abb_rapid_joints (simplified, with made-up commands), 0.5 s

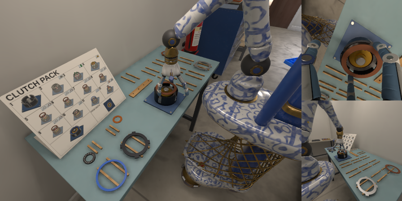R joints -17 17 18 118 -3 50 36, 360 210 92, -10 0 -100, 100 1 -10, 134, tips 0 -88 143, 61 31 150, -61 31 150. Torso joints 521. Base. Camera 82 781 604, 42 -59 -69, -81 -58 0
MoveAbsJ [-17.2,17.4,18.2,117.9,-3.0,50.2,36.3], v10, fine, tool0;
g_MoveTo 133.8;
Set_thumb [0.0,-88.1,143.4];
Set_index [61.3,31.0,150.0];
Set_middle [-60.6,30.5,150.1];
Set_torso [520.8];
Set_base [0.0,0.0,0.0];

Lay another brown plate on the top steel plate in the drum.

MoveAbsJ [-17.3,17.5,17.9,119.0,-3.6,48.5,36.7], v10, fine, tool0;
g_MoveTo 118.9;
Set_thumb [0.0,-87.8,142.8];
Set_index [46.3,29.0,152.0];
Set_middle [-45.7,29.1,152.1];
